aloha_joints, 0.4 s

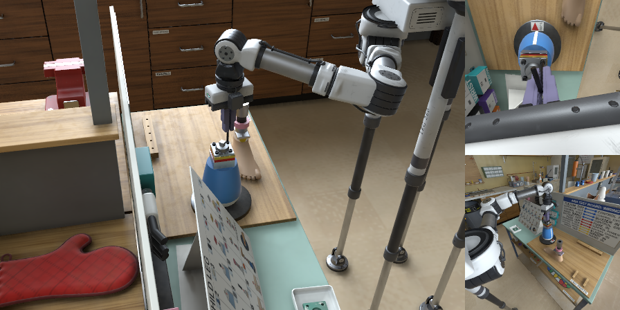R joints -69 99 78 98 -101 -100 45, 719 169 1059, 0 -1 -100, -97 -24 0, 4. Torso joints 667. Base. Camera 988 1281 1865, -19 -76 -62, -97 23 3
[-1.213, 1.735, 1.369, 1.709, -1.770, -1.737, 0.793, 0.04, 0.667, 0.000, 0.000, 0.000]

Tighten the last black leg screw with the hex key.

[-1.214, 1.732, 1.364, 1.711, -1.767, -1.740, 0.713, 0.00, 0.667, 0.000, 0.000, 0.000]
